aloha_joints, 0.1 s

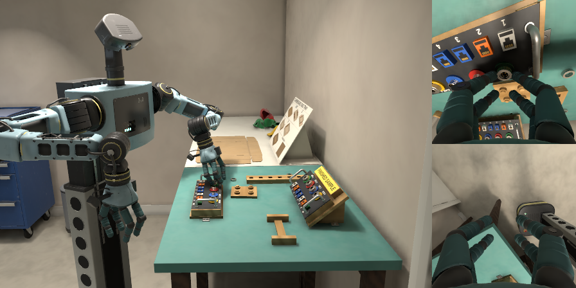R joints 102 93 -107 122 87 -86 -145, 364 -389 112, 0 0 -100, -99 11 0, 38, tips 18 -27 131, 19 27 131, -19 26 131, -19 -26 131. L joints 46 56 -68 140 -136 95 173, 367 163 60, 32 3 -95, -12 99 -1, 21, tips 18 19 131, 19 -18 131, -19 -16 130, -19 17 130. Torso joints 720. Base. Camera 951 -1045 561, -42 87 -26, 90 43 -3
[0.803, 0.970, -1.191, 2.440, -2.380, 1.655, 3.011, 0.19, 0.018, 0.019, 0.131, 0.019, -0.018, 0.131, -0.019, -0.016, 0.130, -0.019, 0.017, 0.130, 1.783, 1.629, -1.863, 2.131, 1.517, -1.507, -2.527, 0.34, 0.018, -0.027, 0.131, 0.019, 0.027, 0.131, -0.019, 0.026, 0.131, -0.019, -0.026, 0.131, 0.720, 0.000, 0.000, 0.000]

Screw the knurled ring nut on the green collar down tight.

[0.708, 0.977, -1.109, 2.448, -2.413, 1.643, 2.895, 0.03, 0.018, 0.004, 0.125, 0.019, 0.004, 0.121, -0.019, 0.003, 0.121, -0.019, -0.003, 0.122, 1.782, 1.628, -1.864, 2.131, 1.515, -1.505, -2.526, 0.34, 0.018, -0.027, 0.131, 0.019, 0.028, 0.131, -0.019, 0.027, 0.131, -0.019, -0.026, 0.131, 0.721, 0.000, 0.000, 0.000]
